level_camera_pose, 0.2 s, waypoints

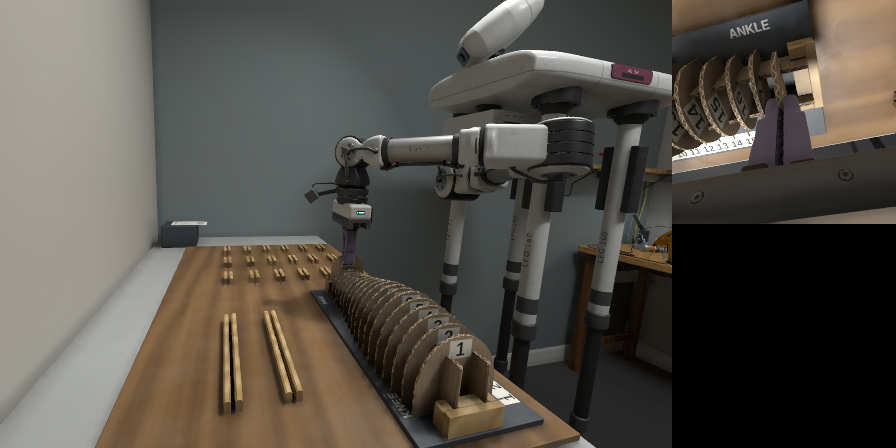R 35 185 715, -1 100 1, -31 -1 95, 3. Base. Camera 286, 1 16 99, 100 -5 0
R509546429499600501469499595003 B500500500

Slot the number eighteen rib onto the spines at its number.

R509552429499600500470499595000
